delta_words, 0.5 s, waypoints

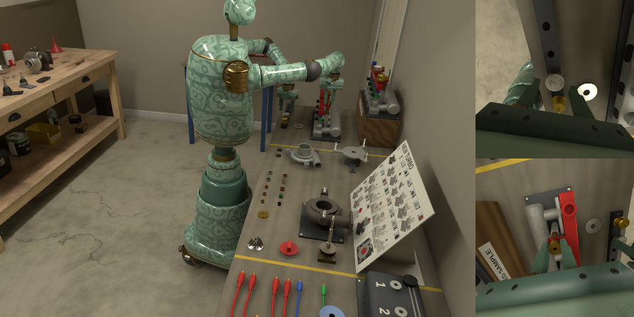R 468 678 1741, 0 100 0, -98 0 19, 22. L 275 780 1881, 0 100 0, 82 0 -57, 56. Base. Camera 851, 0 50 86, 100 0 0

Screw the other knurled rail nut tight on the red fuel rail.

R right 1 down 1 tipnear 1 cw 64 tipright 1 close 22 L right 0 B500500500
